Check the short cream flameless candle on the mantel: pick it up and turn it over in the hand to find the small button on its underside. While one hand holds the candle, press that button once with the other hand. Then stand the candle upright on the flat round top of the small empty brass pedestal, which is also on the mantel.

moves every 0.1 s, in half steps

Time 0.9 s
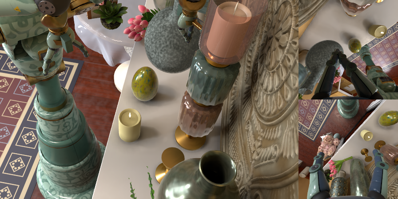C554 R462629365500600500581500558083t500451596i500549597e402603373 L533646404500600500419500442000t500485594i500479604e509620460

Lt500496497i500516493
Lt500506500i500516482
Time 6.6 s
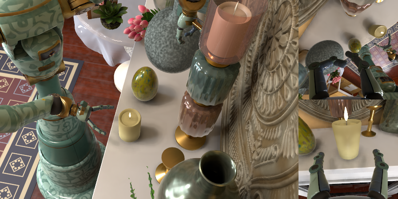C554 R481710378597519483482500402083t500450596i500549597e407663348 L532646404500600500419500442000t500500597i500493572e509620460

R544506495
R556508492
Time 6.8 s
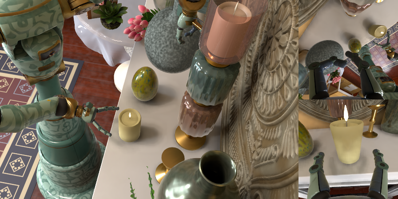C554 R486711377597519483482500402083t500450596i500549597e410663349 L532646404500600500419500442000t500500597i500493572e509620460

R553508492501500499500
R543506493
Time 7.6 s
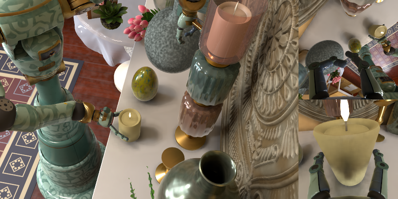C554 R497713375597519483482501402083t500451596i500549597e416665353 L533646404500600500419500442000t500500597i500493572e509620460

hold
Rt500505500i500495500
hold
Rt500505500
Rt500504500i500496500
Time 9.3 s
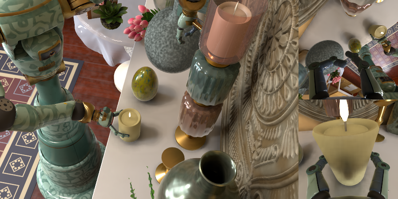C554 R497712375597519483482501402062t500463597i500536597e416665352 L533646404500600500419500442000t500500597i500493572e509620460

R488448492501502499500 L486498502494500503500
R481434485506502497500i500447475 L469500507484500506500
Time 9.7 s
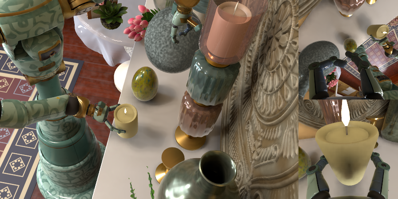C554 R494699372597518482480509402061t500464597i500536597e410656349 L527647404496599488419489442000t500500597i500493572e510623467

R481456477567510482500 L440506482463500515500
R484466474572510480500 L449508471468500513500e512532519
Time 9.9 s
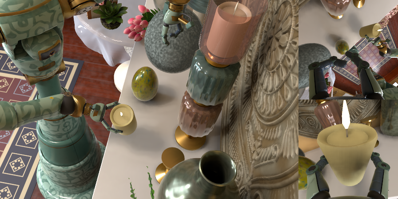C554 R492695370597516483478534409061t500464597i500537597e404658347 L521647402490596474420476445000t500500597i500493572e511626472

R485470475572510480500 L455508466471500513500
R485472475574510481500 L458510460471500513500
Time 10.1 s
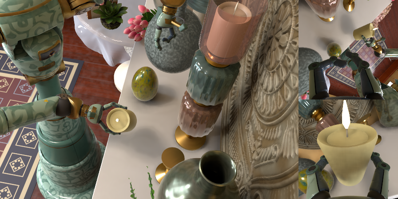C554 R491691367598513483478560423061t500464597i500537597e398662345 L516648398485592464421467448000t500500597i500493572e512629473

R485472475574508480500 L458512454471500510500
R485472475573506479500 L458514449471500510500
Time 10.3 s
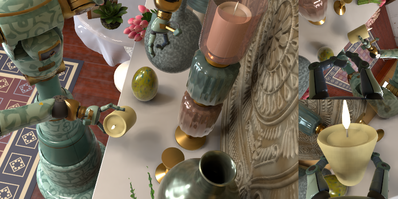C554 R490689365598511483480576438061t500464597i500537597e393665345 L513649394482588456423460451000t500500597i500493572e513631473

R486472472574506480500 L458516446473500512500
R486474470573506482500 L460518442473500512500
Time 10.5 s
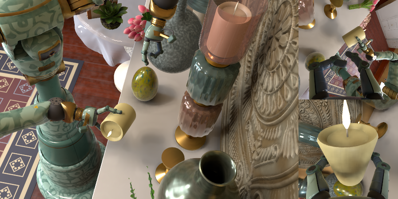C554 R489686361598508484487594469061t500464596i500537597e389669345 L507652386477580445425450457000t500500597i500493572e514632472

R487474468573504482500 L461520440473500512500e505504473
R490472468574502480500 L461522440476500509500e504500469
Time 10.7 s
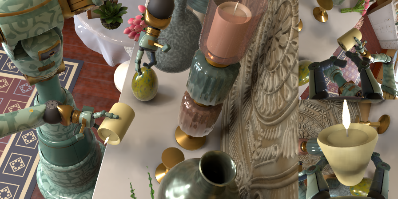C554 R488683357599506484494600497061t500464596i500537597e385672345 L503654379474573437428442463000t500500597i500493572e514633469

R490472471572502480500 L461524443481500506500e504498461
R490474471569502483500 L464524446486500505500
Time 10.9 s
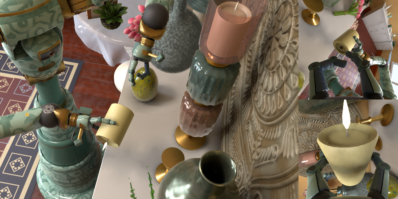C554 R487680354599503484501597525061t500464596i500537597e383675346 L499656373472568432429438467000t500500597i500493572e515633465

R493478474560500486500 L468522453491500502500
R494480479549500488500 L475520464496500501500
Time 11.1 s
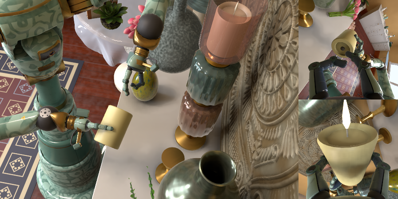C554 R486678351599501484506590543061t500464596i500537597e381677347 L497659368471565430430436469000t500500597i500493572e515632461

R495484486536500492500 L480514475
R496490493521500494500 L486508485
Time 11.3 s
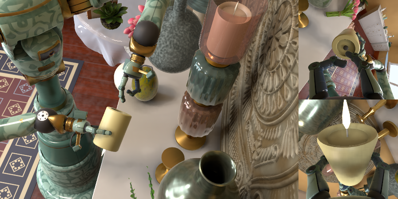C554 R486676348599500485510580560061t500464596i500537597e381678347 L494661364471564429430435470000t500500597i500493572e515632457

R497492497513500496500 L492504494
R497496500506500497500 L496500498
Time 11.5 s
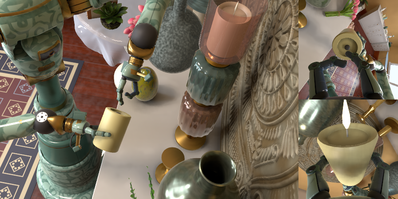C554 R486675348599499485511576564061t500464596i500537597e380679347 L493662363471564429430435470000t500500597i500493572e514632456

R499496501501500499500 L497500500
R499498501
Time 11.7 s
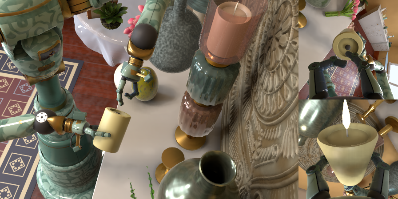C554 R486675348599498484511576564061t500464596i500537597e380679347 L493662362471564429430435470000t500500597i500493572e514632456

hold
hold
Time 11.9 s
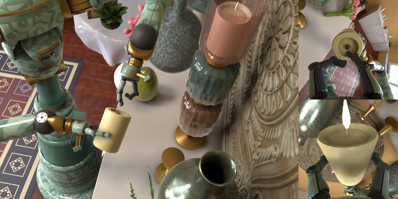C554 R486675348599499485511576564061t500464596i500537597e380679347 L493662362471564429430435470000t500500597i500493572e514632456

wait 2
L497498503
R498498504 L496496504
hold
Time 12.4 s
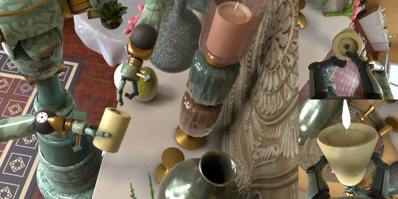C554 R486675348599499485511576564061t500464596i500537597e381679347 L493662363471564429430435470000t500500597i500493572e514632456

L496498504
hold
hold
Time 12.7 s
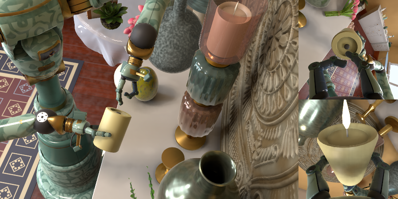C554 R486675348599499485511576564061t500464596i500537597e381679347 L493661363471564429430435470000t500500597i500493572e514631456

L497504497
L495508491
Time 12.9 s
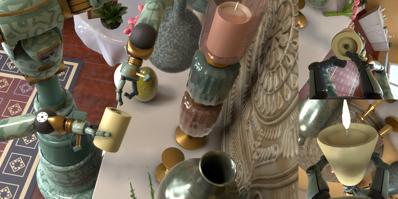C554 R486675348599499485511576564061t500464596i500537597e381679347 L493662362471564429430435470000t500500597i500493572e514632456

L492512488
L492514488
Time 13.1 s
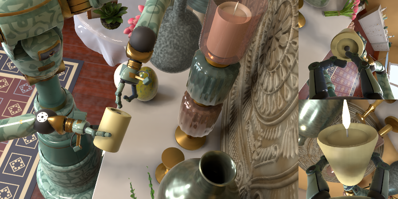C554 R486675348599499485511576564061t500464596i500537597e381679347 L492663361471564429430435470000t500500597i500493572e514632454

L493512490
L493508493
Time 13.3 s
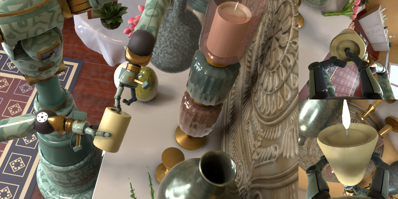C554 R486675348599499485511576564061t500464596i500537597e381679347 L492665359471564429430435470000t500500597i500493572e514632452

L493506495
L494504497
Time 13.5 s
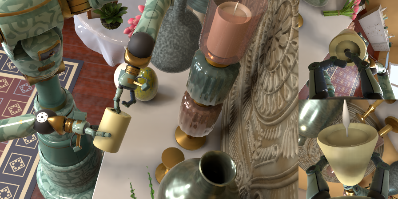C554 R486676348599499484511576564061t500464596i500537597e380679347 L491666359471564429430435470000t500499596i500493572e514632452

L496502498t500501500
hold
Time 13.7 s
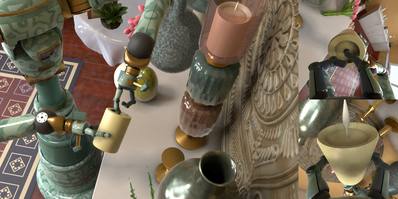C554 R486676348599499484511576564061t500465596i500537597e380679347 L491666358471564429430435470000t500498596i500493572e514632451

Lt500502501
Lt500503502
L498498504
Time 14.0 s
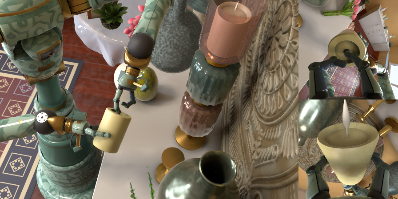C554 R486676348599499484511576564061t500465596i500537597e380679347 L491666358471564429430435470000t500499596i500493572e514632451

L505482520
R500494503496500501500 L513464537t500503502
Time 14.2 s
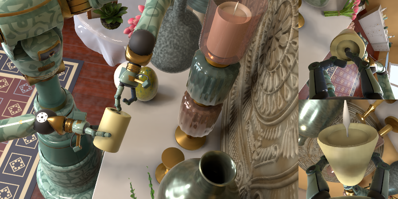C554 R486675348599499485511576564061t500465596i500537597e381679347 L492663361471564429430435470000t500501597i500493572e514632453

R511494500471502507500 L519452550t500501500
R523492498446502515500 L523448552t500499499
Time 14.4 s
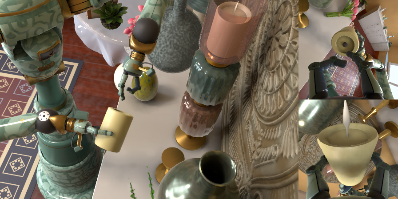C554 R488675348599500484508585552061t500465596i500537597e382677346 L495658366471564429430435470000t500501597i500493572e515632459

R531488498433502518500 L521456541
R536488494427502521500 L516464529e496494522
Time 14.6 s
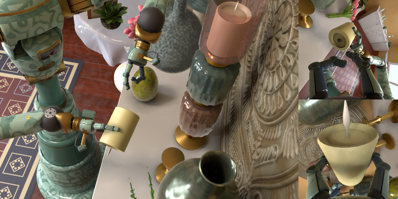C554 R491674348599502483503594534061t500465596i500537597e386671345 L497654370471564429430435470000t500501597i500493572e515633463

R537490493424500521500 L512470525
R538490495427498521500 L510472523
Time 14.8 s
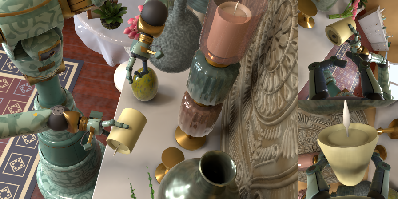C554 R496673346598506482493600498061t500465596i500537597e391664344 L499650373471564429430435470000t500500596i500493572e514632466

R541490495427498521500 L509474519
R541490495425496522500 L508480514
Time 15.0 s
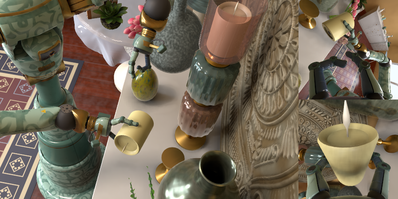C554 R502672345598509481485594470061t500465596i500537597e397657345 L500648375471564429430435470000t500500596i500493572e514632467

R541492495427496524500 L502488509
R541494495428494522500 L498494504
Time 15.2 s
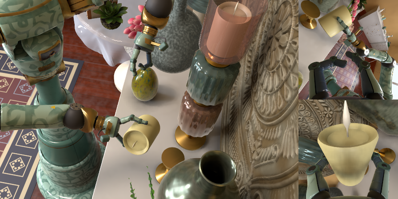C554 R507672345597513479478581445061t500465596i500537597e403650347 L501647375471564429430435470000t500500596i500493572e514632468

R541496495428492522500 L497496503
R538496495428492522500
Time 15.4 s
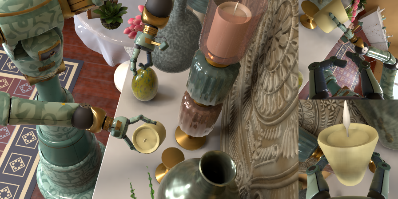C554 R512672344596516479474560424061t500465596i500537597e409645350 L501647375471564429430435470000t500500596i500493572e514632468

R538498495427492524500
R540500493430490524500
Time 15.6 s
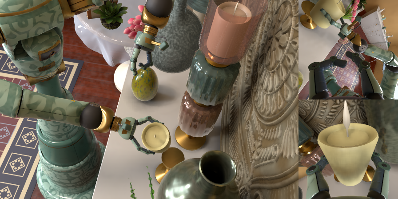C554 R517672343596519477472534410061t500464596i500537597e415640354 L501647375471564429430435470000t500500596i500493572e514632468

R543504493438490521500
R546506493448492518500
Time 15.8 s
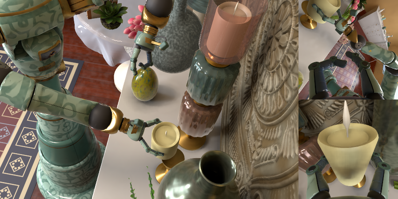C554 R521673342595521477473516405061t500464596i500537597e422638358 L501647375471564429430435470000t500500596i500493572e514632468

R540510493470494511500
R528514496488498505500
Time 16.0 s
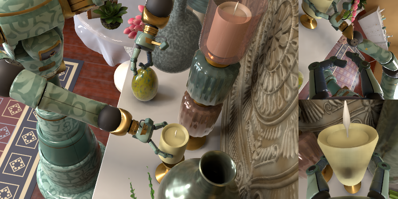C554 R527675341594523476475501403061t500464596i500537597e427640362 L501647375471564429430435470000t500500596i500493572e514632468

R514510495
R504506499
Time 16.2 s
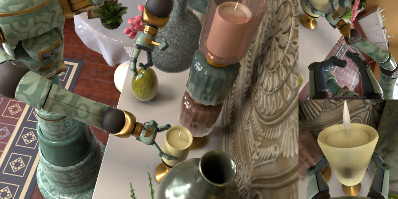C554 R529676340594523476475500403061t500464596i500537597e429643363 L501647375471564429430435470000t500500596i500493572e514632468

R500502503
R499500501
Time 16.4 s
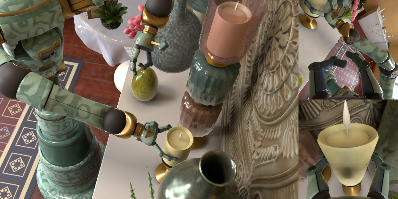C554 R529677341594523476475500403061t500464596i500537597e430644364 L501647375471564429430435470000t500500596i500493572e514632468

hold
hold
R494496503
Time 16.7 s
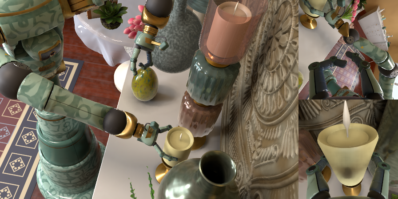C554 R529677341594523476475500403061t500464596i500537597e430644364 L501647375471564429430435470000t500500596i500493572e514632468

hold
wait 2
R493496501
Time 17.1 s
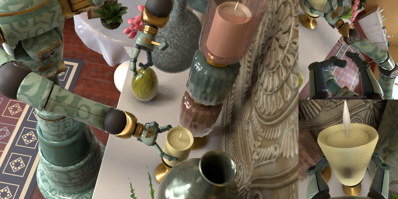C554 R529677341594523476475500403061t500464596i500537597e430644364 L501647375471564429430435470000t500500596i500493572e514632468

L494498500
hold
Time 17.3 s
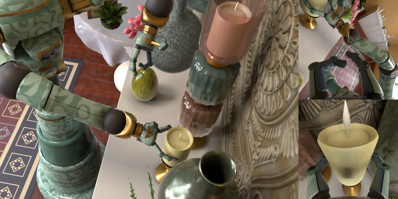C554 R529677340594523476475500403061t500464596i500537597e430644363 L501647375471564429430435470000t500500596i500493572e514632468

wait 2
R494498503
R493502501499500499500
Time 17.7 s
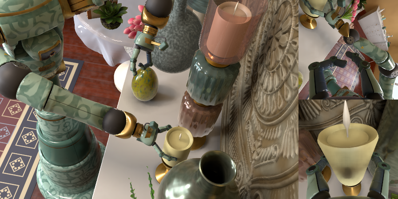C554 R529677341594523476475500403061t500464596i500537597e430644363 L501647375471564429430435470000t500500596i500493572e514632468

R493506501497498497500
R494508500
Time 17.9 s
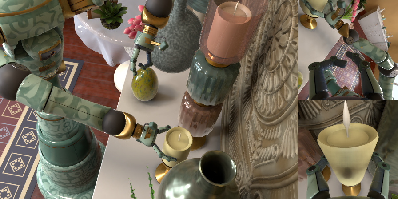C554 R529678340595522476476500403061t500464596i500537597e429645363 L501647375471564429430435470000t500500596i500493572e514632468

R494508500499500499500
R494504503
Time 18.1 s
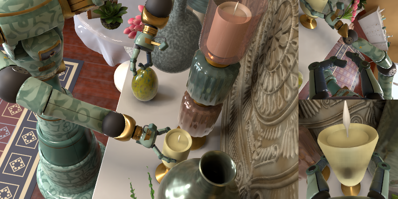C554 R529679340595521476476499403061t500464596i500537597e429647362 L501647375471564429430435470000t500500596i500493572e514632468

R494502503
R494502503
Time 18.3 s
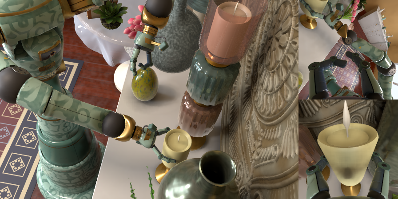C554 R528679340595521476476499403061t500464596i500537597e429647362 L501647375471564429430435470000t500500596i500493572e514632468

R496502501
R496504501
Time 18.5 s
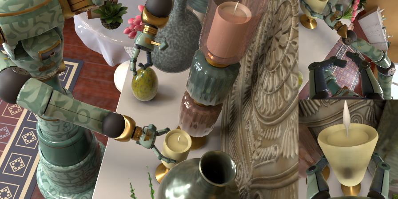C554 R528680340595521476476499403061t500464596i500537597e429648362 L501647375471564429430435470000t500500596i500493572e514632468

R494504503
R496496501
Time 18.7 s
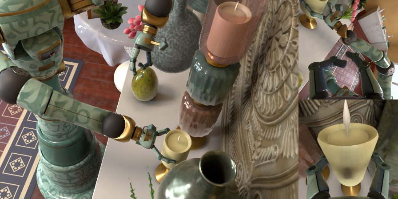C554 R528680340595521476476499403061t500464596i500537597e429648362 L501647375471564429430435470000t500500596i500493572e514632468

R496496501
hold
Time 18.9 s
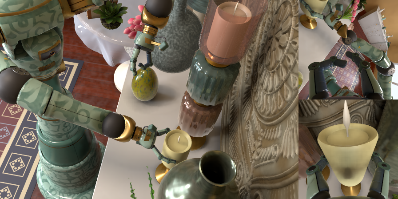C554 R529680340595521476476499403061t500464596i500537597e429648362 L501647375471564429430435470000t500500596i500493572e514632468

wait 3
Rt500524497i500462492
Rt500504501i500493501
Rt500498500i500502500
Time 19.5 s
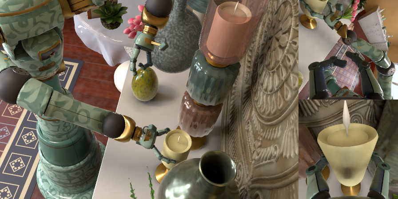C554 R528680340595521476476499403063t500463596i500537597e429648362 L501647375471564429430435470000t500500596i500493572e514632468

Rt500497500i500504500
Rt500493499i500507500
